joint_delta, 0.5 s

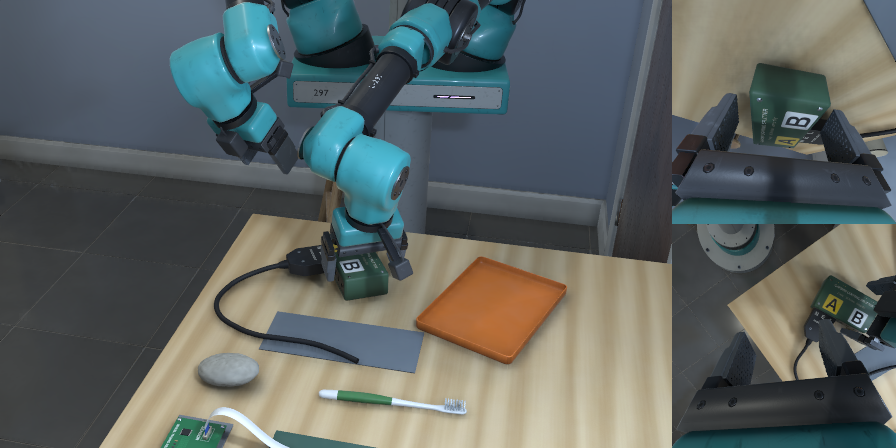R joints -3 56 67 4 79 37, 692 -187 181, -38 36 -85, 54 83 11, 72. L joints -18 88 29 -8 82 44, 772 -36 46, -27 -11 -96, 36 -93 0, 94. Camera 1829 20 733, -86 -8 -51, -9 100 0

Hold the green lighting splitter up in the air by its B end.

L505527479498493496500
